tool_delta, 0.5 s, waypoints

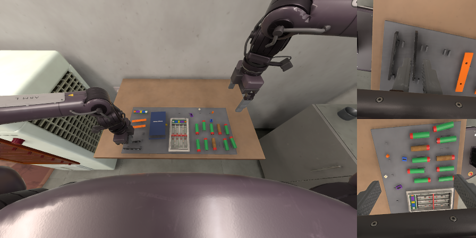R 223 352 320, 0 100 0, 0 0 -100, 110. L -247 571 233, 0 100 0, -11 0 99, 16. Base. Head 0 58. Camera 620, 0 85 53, 100 0 0

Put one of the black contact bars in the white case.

R500500500 L500497519500500498500 B500500500
